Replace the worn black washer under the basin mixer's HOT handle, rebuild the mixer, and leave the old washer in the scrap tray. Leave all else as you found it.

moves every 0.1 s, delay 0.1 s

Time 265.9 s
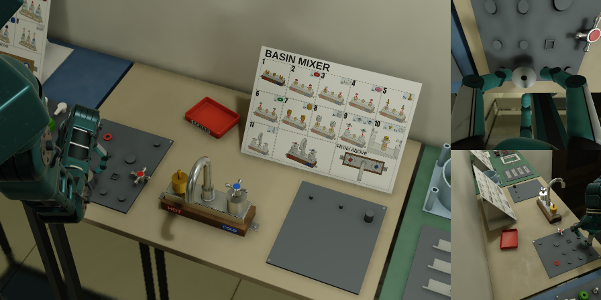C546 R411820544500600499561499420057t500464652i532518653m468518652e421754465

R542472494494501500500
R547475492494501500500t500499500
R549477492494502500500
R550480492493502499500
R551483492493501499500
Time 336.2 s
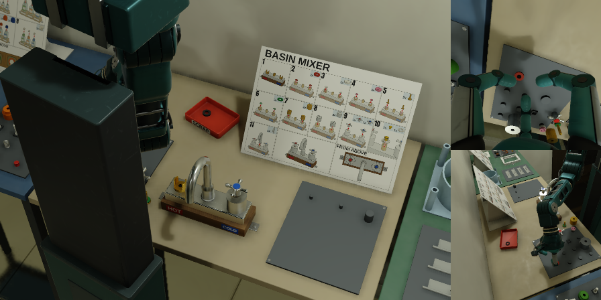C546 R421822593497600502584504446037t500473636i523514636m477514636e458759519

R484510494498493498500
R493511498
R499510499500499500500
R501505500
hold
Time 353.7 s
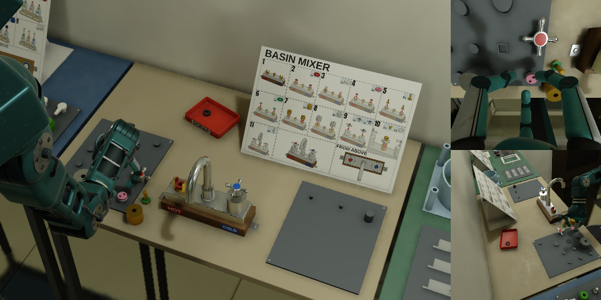C546 R432825536500600500561500421037t500473653i523514653m477514653e428756459

R501504498
R502509498
R501512498
R501512500
R500512500
R500511500
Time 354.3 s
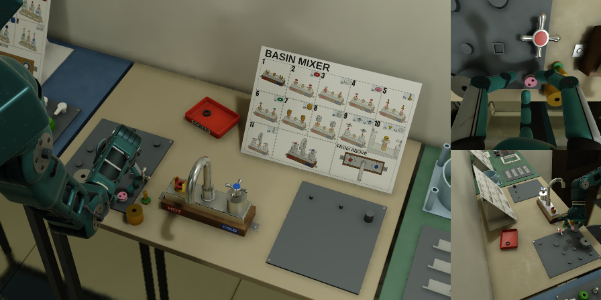C546 R433830535500600500561500421038t500473652i524514653m476514653e429756459

hold
R500502500
hold
hold
Ri496498501m504497501
hold
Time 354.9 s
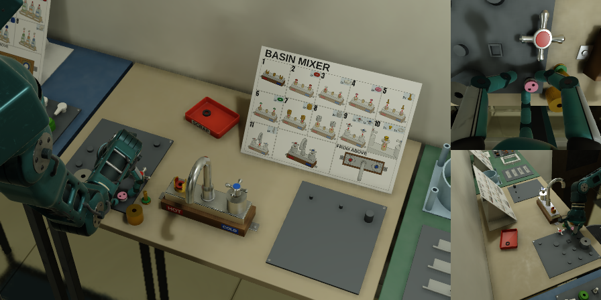C546 R433833535500600500561500421038t500473652i524514653m476514653e429755460

Ri496498501
Ri494497499m506497499
Ri494496499m506496499
Ri493496499m506496499
Ri493496498m507496498
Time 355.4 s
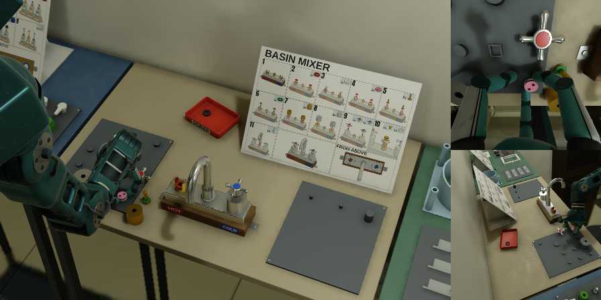C546 R433833536500600500561500421031t500473652i519511654m481511654e429755460

Ri492495497m508496497
Ri491495496m509495496
hold
Ri491495496m509495496
hold
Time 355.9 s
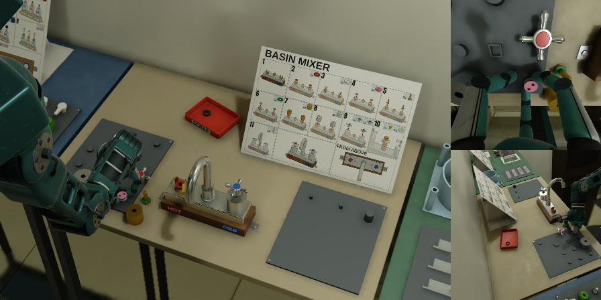C546 R433833535500600500561500421029t500473652i518511654m482510654e429755460

R500499500
R500495500
R501490500
R503483500500497500500
R508477499500493500500
R519472499500489500500
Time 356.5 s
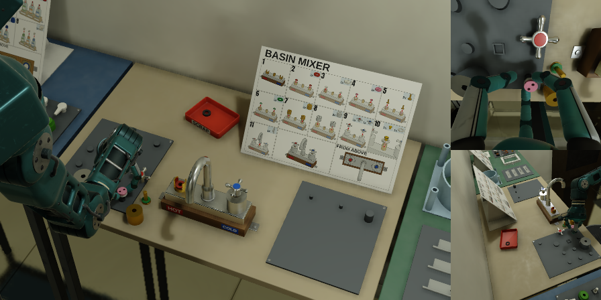C546 R434827536500600501563500423029t500473652i518511654m482510654e429756459

R529470498499487501500
R537470499499485501500
R541473498500484500500
R544477498500484500500
R545482498499485500500
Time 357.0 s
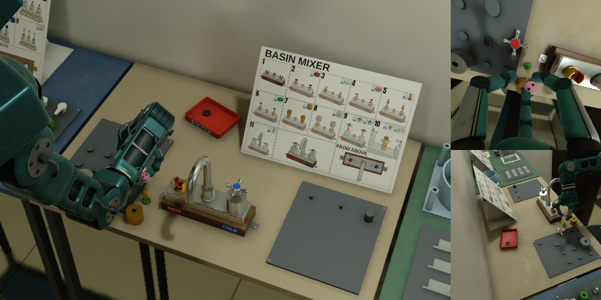C546 R451813534500600501581501441029t500473652i518511654m482510654e437753463

R541487498499486500500
R536492498499488500500
R526498498499491500500
R517504499500494499500
R508508499500497499500
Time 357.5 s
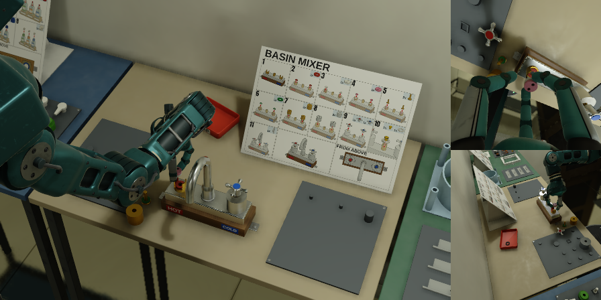C546 R469808533499600500592501460029t500473652i518511654m482510654e449745471

R502508500
hold
R499502500
hold
hold
R500500500
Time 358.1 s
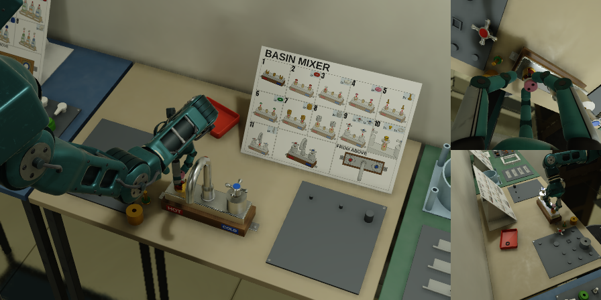C546 R470811533500600500592500462029t500473652i518511654m482510654e451743472

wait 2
R500504500
R499508500
R499509500
R500508500
R500508501
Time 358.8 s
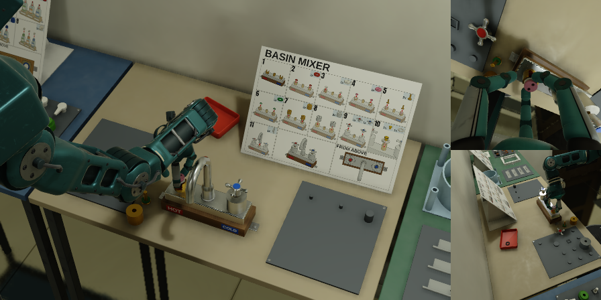C546 R470814533500600500592500461029t500473652i518511654m482510654e451743473

R500508500
R500507500
R500507500
hold
R500502500
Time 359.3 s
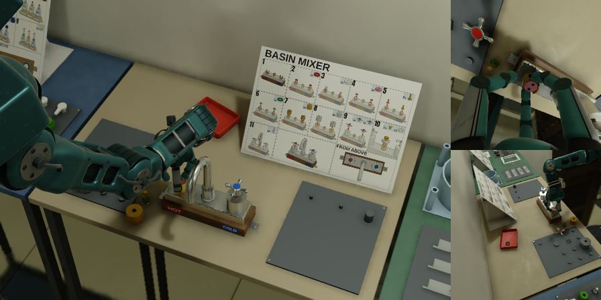C546 R470818534500600500592500461029t500473652i518511654m482510654e452742474

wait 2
Ri496498499m504498499
Ri499499500m501499500
Ri501500500m499500500
Rt500498500
Rt500497500i501501499m499501499
Rt500496500i502501499m498501499
Rt500496500i504502500m496502500
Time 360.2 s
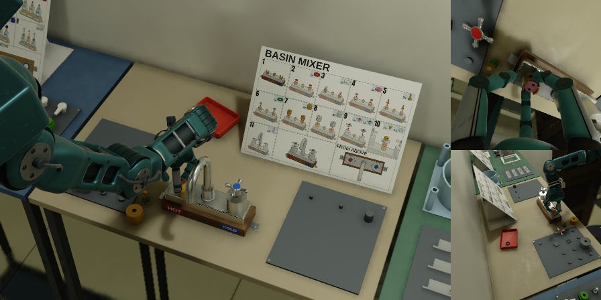C546 R470818534500600500592500461033t500471652i520512654m480511654e452742474

Rt500499500
Rt500501500i504502500m496503500
Rt500503500i503502499m497502499
Rt500503500i501501499m499501499
R500499500i500500499m500500499
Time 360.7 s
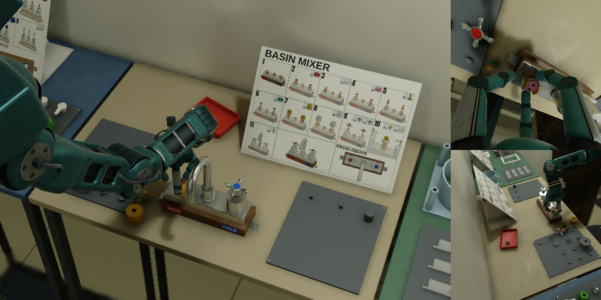C546 R470818534500600500592500461041t500470652i525514654m475514653e452742474

R500498500
R500494500
R500490499
R500487499
R499487500
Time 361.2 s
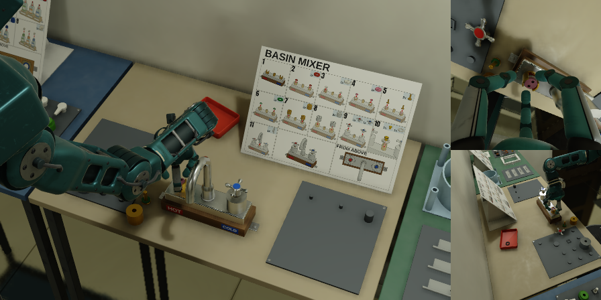C546 R470815533500600500592500461039t500472652i524514653m476514653e451743473

R495487500500498500500
R489489500500496500500
R478495500500493500500
R468503499500490500500
R462513498499488500500
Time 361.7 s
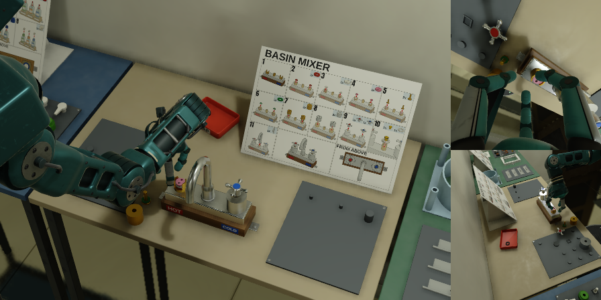C546 R464810533500600500595500469039t500472652i524514653m476514653e448745471

R463520499500488500500
R472524499500490501500
R484523499500492501500
R494518500
R499512500
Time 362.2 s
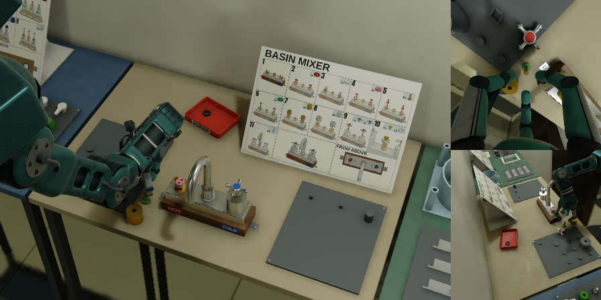C546 R449821533500600500599500486039t500472652i524514653m476514653e441747472

R500506500
hold
hold
hold
hold
R500504501t500505500i495497500m505497500
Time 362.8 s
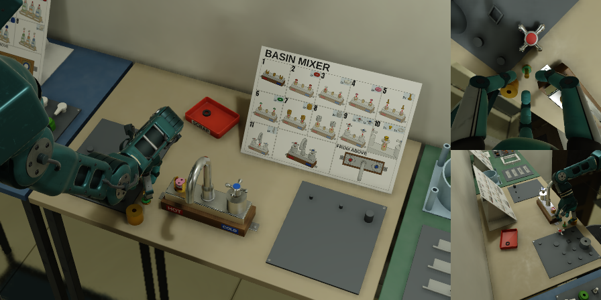C546 R449823533500600500599500486039t500472652i524514653m476514653e441746473

R500508502
R500512502t500505500i495497500m505497500
R500515501t500501500i498499499m502499499
R500516500t500504498i493496497m506496497
R500514500t500502500i498499500m502499500
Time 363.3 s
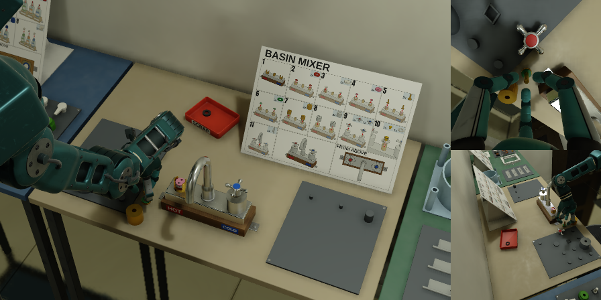C546 R449828533499600500599501486028t500477652i519511653m481511653e443744476

R500509500t500503499i495497498m505497498
Rt500507498i491495496m509495496
Rt500500501i502501501m499501501
Rt500501500i499499500m501499500
Rt500497502i506504503m494503503
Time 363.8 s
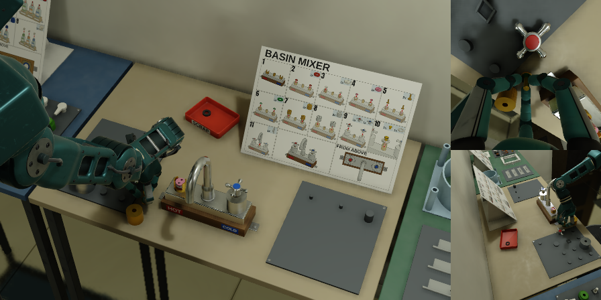C546 R449832533500600500599500486012t500483651i512507650m488507649e444741479

Rt500501501i500500502m499500502
Rt500503501i498499502m502499502
Rt500505500i496498500
Rt500505500i495497500m505497500
Rt500505500i495497499m505497499
Rt500501500i499499499m502499499
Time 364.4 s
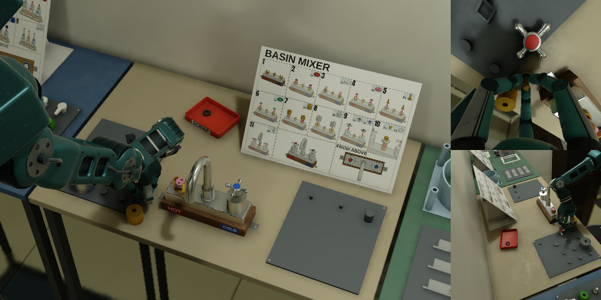C546 R449832533500600500599500486012t500485652i512507653m488507653e444741479

Rt500504498i494497497m506496497
Rt500508495i488493493m512493493
Rt500513493i483490489m518490489
hold
R500499500
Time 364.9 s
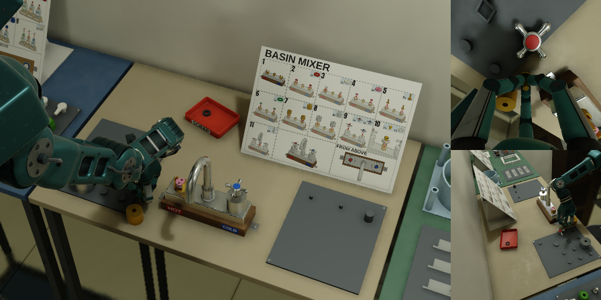C546 R449832533500600500599500486005t500489651i509505652m491505652e444741479

R500494500
R500487500
R503477500500505500500
R508469500500511500500
R515465499500515500500
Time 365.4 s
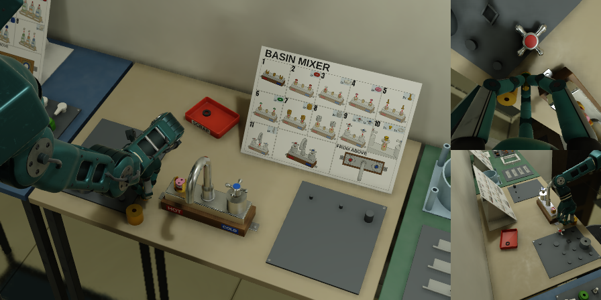C546 R450827534500600500599500484004t500489651i509505652m491505652e442745474

R522464499500518500500
R528465499500518500500
R531469499499518500500
R533475499499517500500
R531482499500515500500
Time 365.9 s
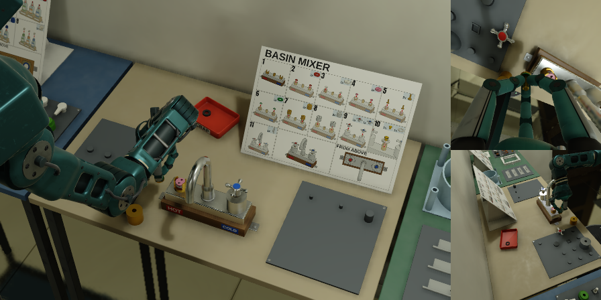C546 R462809533500600500589500455004t500489651i509505652m491505652e444748468

R524492499500511500500
R516501499500508499500
R508507500
R502509500
hold
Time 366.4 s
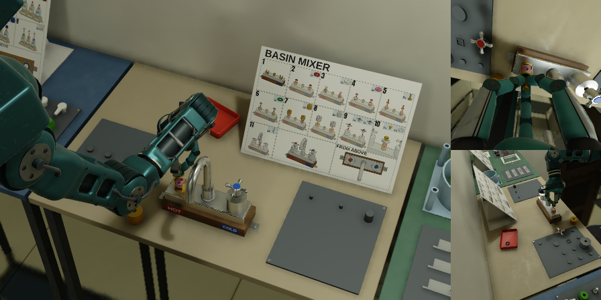C546 R473806533500600500579500439004t500489651i509505652m491505652e449747468

R499502500
hold
hold
hold
R500503499500499500500
R500506499500498500500
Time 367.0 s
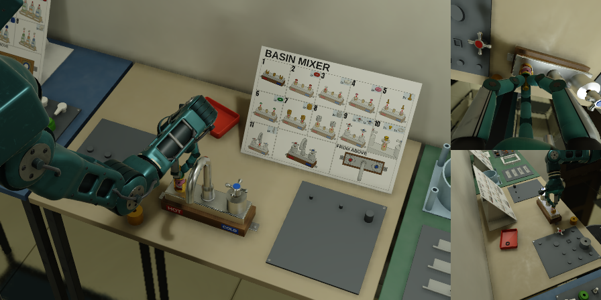C546 R473807533500600500579500439004t500489651i509505652m491505652e449747468

R500507500500498500500
R500506500500498500500
R500506500500498500500
R500506500500498500500
hold
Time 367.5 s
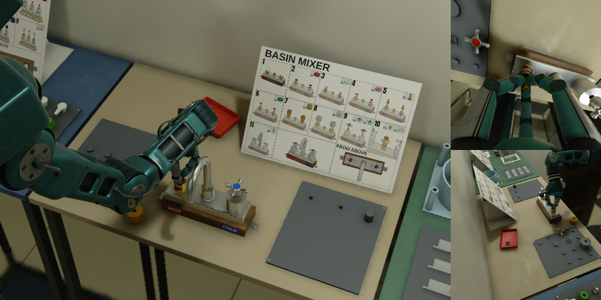C546 R473811532500600500582500442004t500489651i509505652m491505652e449746468

R500501500500499500500
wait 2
Rt500508496i488492492m512493492
R500501500t500503499i496497498m504497498
R500500500t500499500i501500500m499500500
R500499500t500499500i501501500m499501500
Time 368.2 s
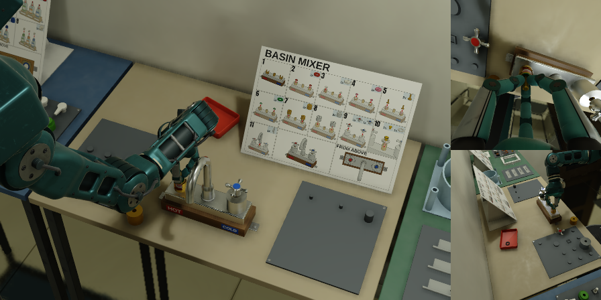C546 R473811533500600500582500443005t500489652i510506652m491505652e450746469

R500495500t500498500i501501500m499501500
R500490500t500498500i502501500m498501500
R500485500t500494500i505503500m494503500
R499482499t500488500i510506500m489506500
R496482498499499500500t500484500i514508500m485508500
